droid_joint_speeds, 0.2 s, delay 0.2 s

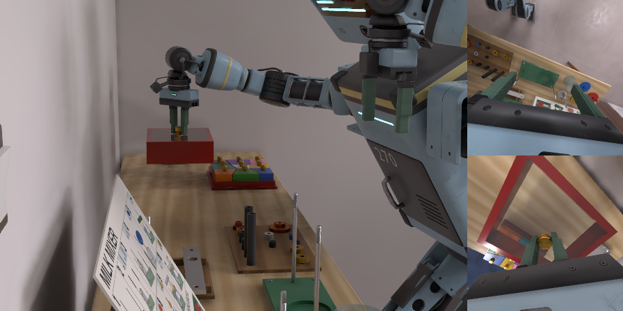R joints 109 70 -58 73 -101 108 -41, 506 -583 157, 0 -1 -100, 66 -75 1, 25. L joints 28 118 37 115 -50 104 -140, 346 365 338, 0 0 -100, 0 100 0, 110. Torso joints 354. Base. Camera 913 1430 537, -27 -94 -22, -96 27 1

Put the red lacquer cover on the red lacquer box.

[-0.33, 0.97, 0.00, 1.12, 0.56, -0.39, 0.31, 1.00, 0.00, 0.00, 0.00, 0.00, 0.00, 0.00, 0.00, 0.00, 0.000, 0.000, 0.000, 0.00]
